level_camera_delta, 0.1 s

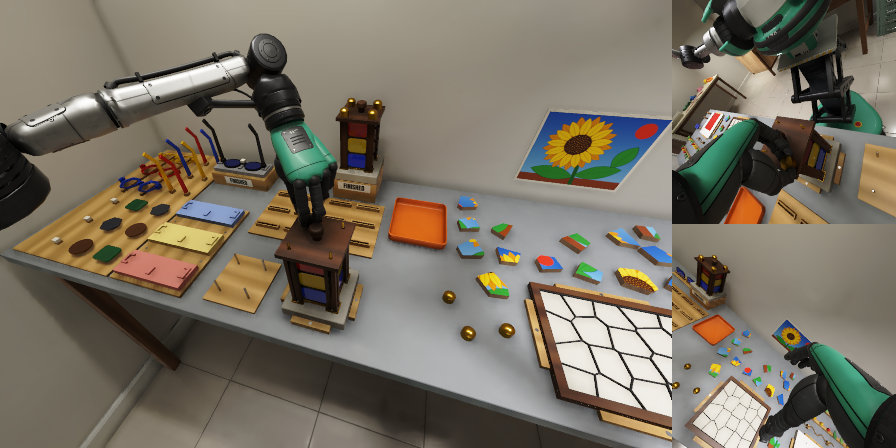R 410 44 189, 0 100 1, 16 -1 99, 96, tips 15 -12 123, 21 106 124, 4 106 125, -13 107 122, -28 104 102. L -60 284 335, 2 100 0, -52 1 85, 14, tips 15 -31 124, 24 -61 126, 7 -61 125, -10 -43 56, -22 -42 51. Base. Head 9 33. Camera 462, -2 68 73, 100 3 0

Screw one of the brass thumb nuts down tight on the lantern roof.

R500500500 L501500500501562501486t499490497i499506498m500505498r500500500l501500500 B500500500
